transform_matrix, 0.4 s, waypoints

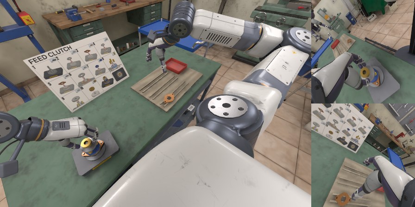R 416 -427 232, 0 0 -100, 98 -19 0, 96, tips 15 -12 123, 23 106 124, 6 106 125, -10 40 66, -21 39 60. L 399 -6 118, 0 1 -100, 34 94 1, 41, tips 15 -19 124, 24 -75 125, 6 -75 126, -10 -40 66, -22 -39 60. Base. Camera 99 -56 549, 41 -47 -78, -75 -66 0
right matrix: 0.190 0.982 0.001 0.416 0.982 -0.190 -0.002 -0.427 -0.002 0.001 -1.000 0.232; gripper: 0.096; thumb: 0.015 -0.012 0.123; index: 0.023 0.106 0.124; middle: 0.006 0.106 0.125; ring: -0.010 0.040 0.066; little: -0.021 0.039 0.060
left matrix: -0.941 0.340 0.003 0.399 0.340 0.940 0.010 -0.006 0.000 0.011 -1.000 0.118; gripper: 0.041; thumb: 0.015 -0.019 0.124; index: 0.024 -0.075 0.125; middle: 0.006 -0.075 0.126; ring: -0.010 -0.040 0.066; little: -0.022 -0.039 0.060
base: 0.000 0.000 0.000

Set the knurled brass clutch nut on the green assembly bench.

right matrix: 0.190 0.982 0.000 0.417 0.982 -0.190 -0.001 -0.428 -0.001 0.000 -1.000 0.232; middle: 0.005 0.106 0.125
left matrix: -0.451 0.892 0.005 0.399 0.892 0.451 0.002 -0.007 0.000 0.005 -1.000 0.118; gripper: 0.031; thumb: 0.015 -0.024 0.124; index: 0.024 -0.070 0.125; middle: 0.006 -0.069 0.126
